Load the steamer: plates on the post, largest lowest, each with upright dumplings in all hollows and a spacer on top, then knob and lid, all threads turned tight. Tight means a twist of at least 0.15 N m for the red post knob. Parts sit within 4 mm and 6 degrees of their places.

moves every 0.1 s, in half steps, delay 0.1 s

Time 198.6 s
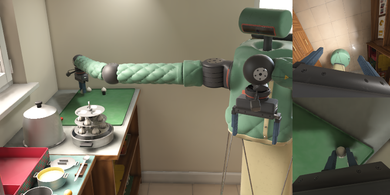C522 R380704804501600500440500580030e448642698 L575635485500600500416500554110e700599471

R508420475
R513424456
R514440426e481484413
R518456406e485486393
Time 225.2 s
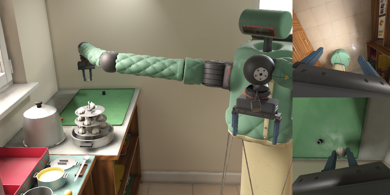C522 R392685799499600500401499485030e446623686 L575635485500600500416500554110e700599471

R526468396501494498500
R527468395e496474382
R527468395498496499500
R526468396498496499500
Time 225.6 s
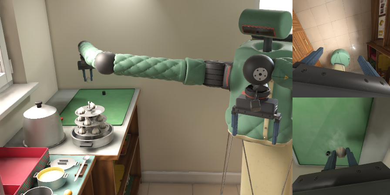C522 R397678777499600500402499482030e446617662 L575635485500600500416500554110e700599471

R527468395498494499500
R526466392
R527466395501496498500
R527468395501496498500e525486389
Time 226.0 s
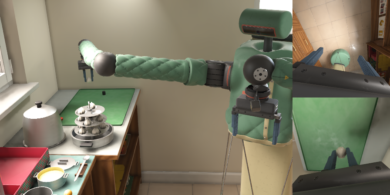C522 R402672754499600500402499478030e449613639 L575635485500600500416500554110e700599471

R526468396499496497500
R526466396498496499500
R527466395498494499500
R526466396
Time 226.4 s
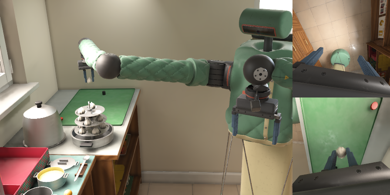C522 R407665732499600500403499475030e456609618 L575635485500600500416500554110e700599471

R525468396501496498500
R525468394501496498500e552494398
R527468395498494499500
R526470396498494499500
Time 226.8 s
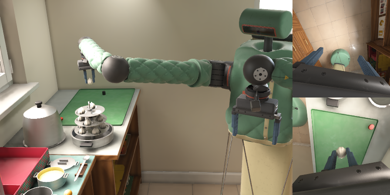C522 R412659710500600500404500472030e466606598 L575635485500600500416500554110e700599471

R527474395500494500500
R527480395
R527484390498496499500
R525490394498496499500e571510414
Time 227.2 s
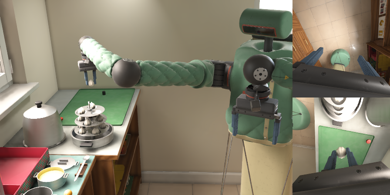C522 R417655688500600500405500469030e479607580 L575635485500600500416500554110e699598471

R526494392500496500500e577510415
R528496393500496500500e578518419
R528496393498496499500e578520423
R527496395498496499500e581522427
